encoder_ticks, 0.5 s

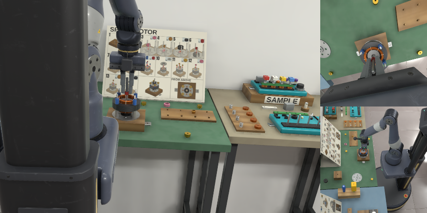R joints 24 22 119 0 39 -22, 333 -122 123, 0 0 -100, -4 -100 0, 13. Torso joints 521. Base. Camera -681 -148 491, 92 -8 -38, -6 -100 7
2323,2298,3399,2050,2494,1796,13,521,0,0,2048

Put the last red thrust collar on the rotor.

2323,2332,3408,2050,2450,1796,0,521,0,0,2048
